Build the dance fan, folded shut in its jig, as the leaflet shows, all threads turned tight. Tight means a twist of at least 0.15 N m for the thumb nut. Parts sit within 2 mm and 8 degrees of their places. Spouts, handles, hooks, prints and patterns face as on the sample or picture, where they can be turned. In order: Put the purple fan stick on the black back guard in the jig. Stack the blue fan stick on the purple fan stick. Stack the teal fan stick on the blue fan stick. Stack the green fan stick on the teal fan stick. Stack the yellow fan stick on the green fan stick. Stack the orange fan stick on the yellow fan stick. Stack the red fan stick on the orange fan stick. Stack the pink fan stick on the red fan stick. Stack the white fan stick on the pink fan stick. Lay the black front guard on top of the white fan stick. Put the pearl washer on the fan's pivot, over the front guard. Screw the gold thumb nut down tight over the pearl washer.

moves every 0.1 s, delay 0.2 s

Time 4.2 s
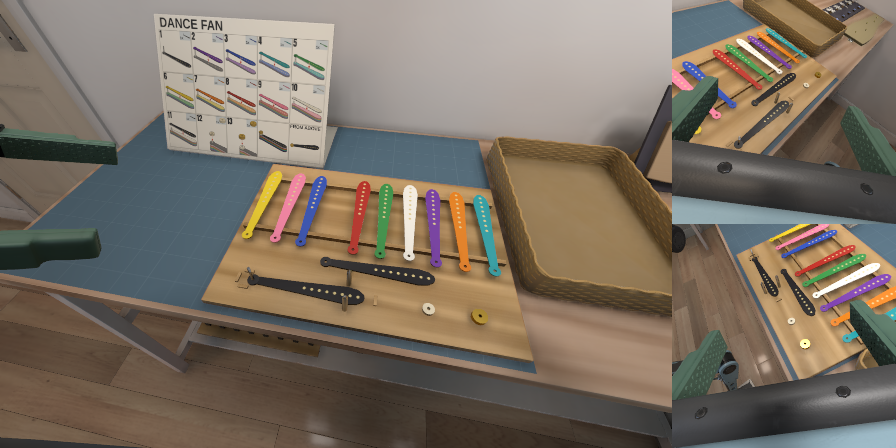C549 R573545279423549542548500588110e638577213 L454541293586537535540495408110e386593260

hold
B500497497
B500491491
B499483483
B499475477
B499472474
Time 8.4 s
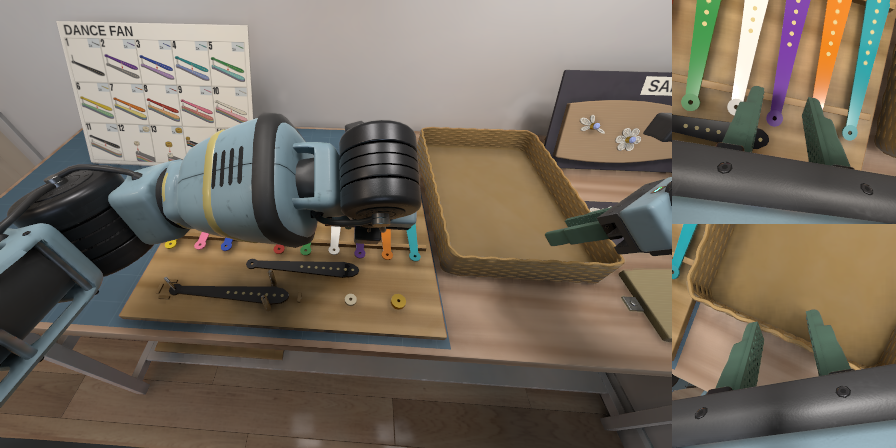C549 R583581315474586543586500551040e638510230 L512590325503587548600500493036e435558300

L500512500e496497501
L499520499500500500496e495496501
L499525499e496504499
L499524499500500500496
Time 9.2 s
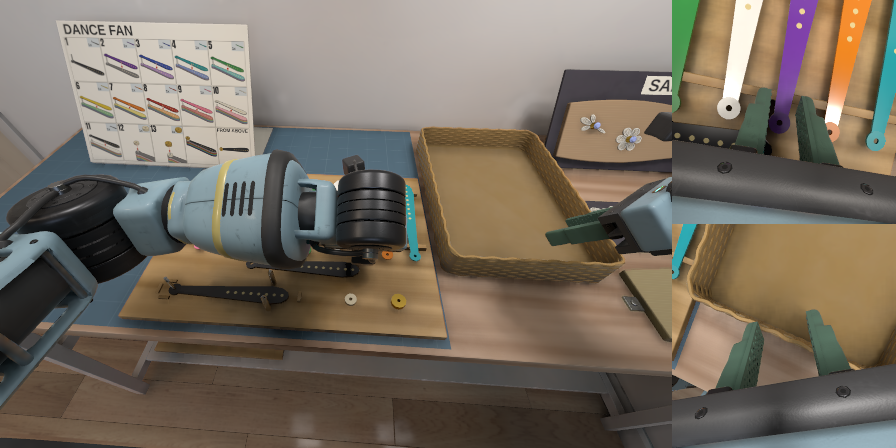C549 R583581315474586543586500551040e638510230 L512603325503587548600500493024e433561300

L500499500500500500496
hold
L500500500500500500496
hold
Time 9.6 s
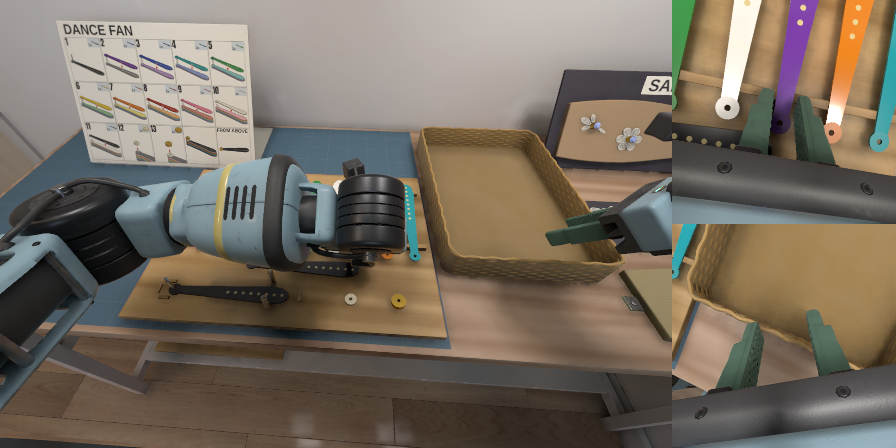C549 R583581315474586543586500551040e638510230 L512603325503587548600500493016e433561300

L500500500500500500496
hold
L500500500500500500497
hold
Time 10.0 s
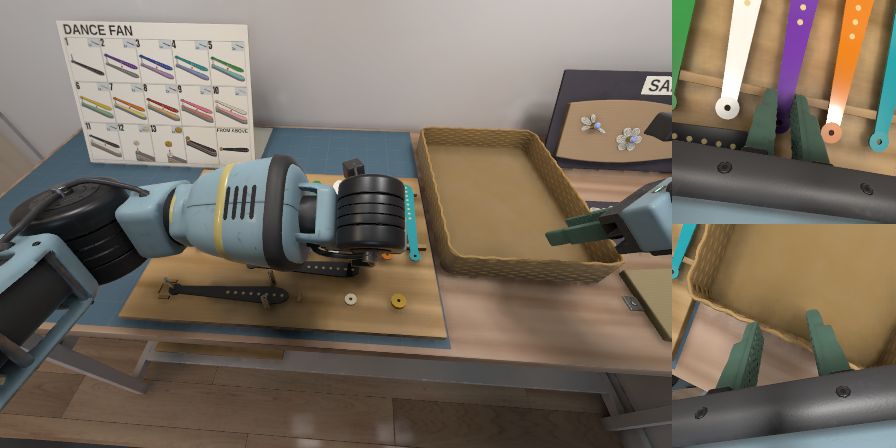C549 R583581315474586543586500551040e638510230 L512603325503587548600500493013e433561300

L500500501500500500497
L500500500500500500497
L500500500500500500497
L500500500500500500497
L500500500500500500497
L500499500500500500497
L500489500500500500497
L499477500500501500497
L493471498500505500497
L484472495500510500497
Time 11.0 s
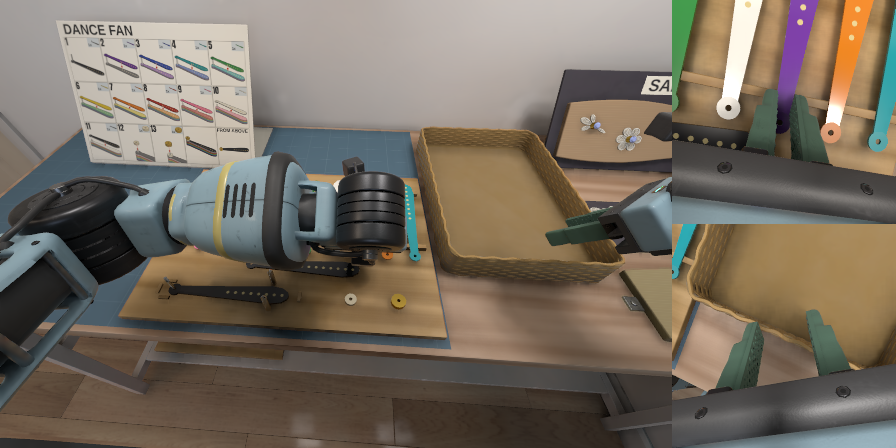C549 R583581315474586543586500551040e638510230 L512599325503587548600500493013e433559300

L476482494500515500497
L472494493500518500497
L471500493500519500497
L472501493500519500497
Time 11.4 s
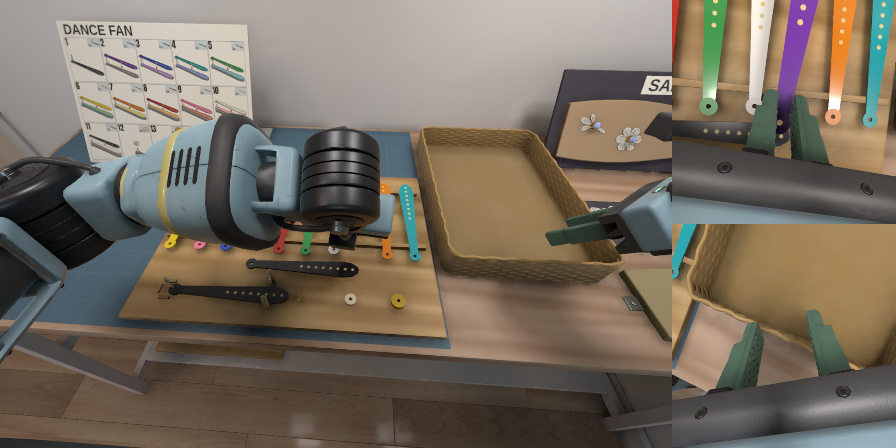C549 R583581315474586543586500551040e638510230 L502590322514587547596500472013e418555299

L471501492500518500497
L471501492500518500497
L471501492499519500497e458495478
L471500492499519500497
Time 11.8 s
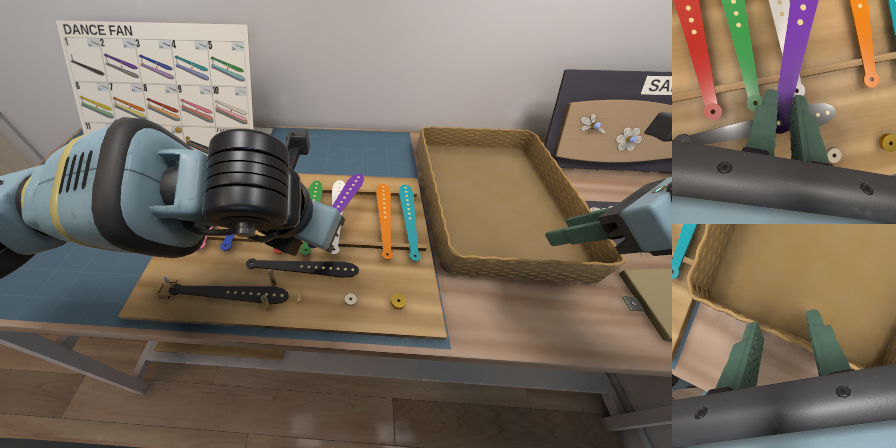C549 R583581315474586543586500551040e638510230 L489590319527587541584500446013e399556291

L471500491500519500497
L471501491500519500497
L470501492500519500497
L470500491500519500497
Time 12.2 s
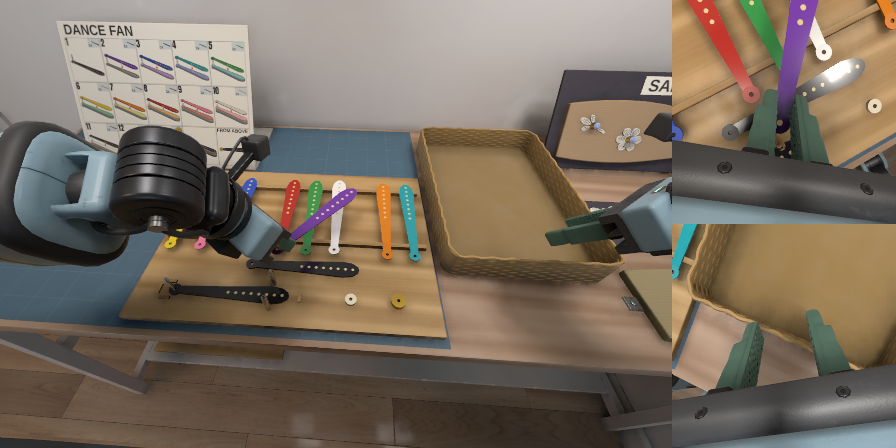C549 R583581315474586543586500551040e638510230 L478591316536587533568500426013e382554280

L471500491500519500497
L470500491500519500497
L470501491500519500497
L470501491500519500497
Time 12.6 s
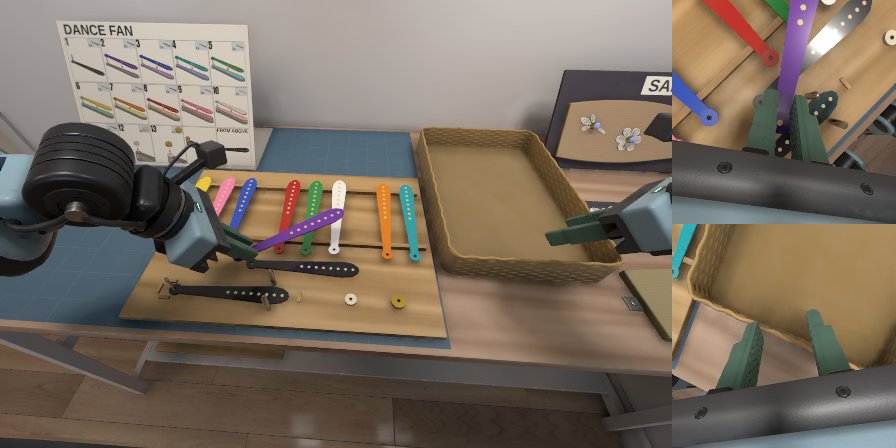C549 R583581315474586543586500551040e638510230 L465591312544587521544499410013e370552266

L469501491500519501497
L469500491500519501497
L470500492500519500497
L472502492500518500497
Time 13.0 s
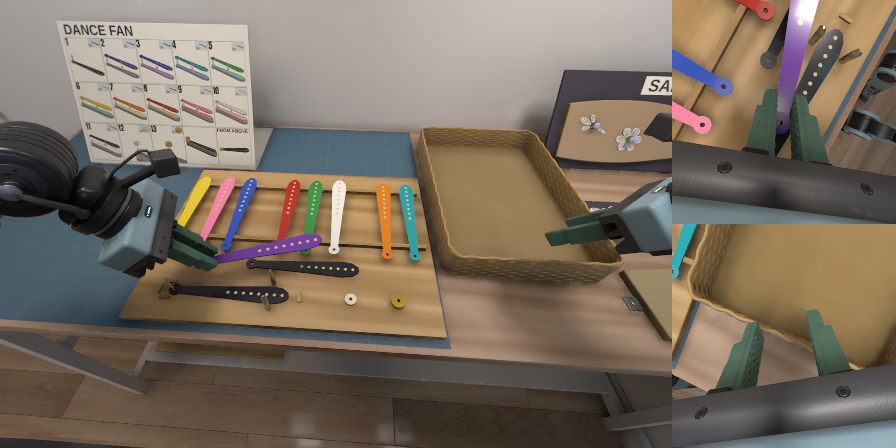C549 R583581315474586543586500551040e638510230 L449591307548588506513500401013e363550256

L480506494500513500497
L490511497500507500497
L496509499500503500497
L498504500500500501497
